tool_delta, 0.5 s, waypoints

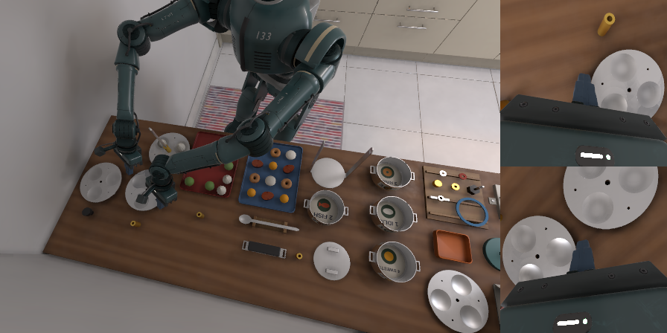R -522 803 316, -34 86 -37, -73 0 68, 0. L -375 802 180, -34 87 -36, -74 -1 67, 0. Base. Camera 833, -5 93 37, 100 6 0

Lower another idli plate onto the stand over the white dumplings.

R495490510500500500500 L495511509500500500500 B500500500
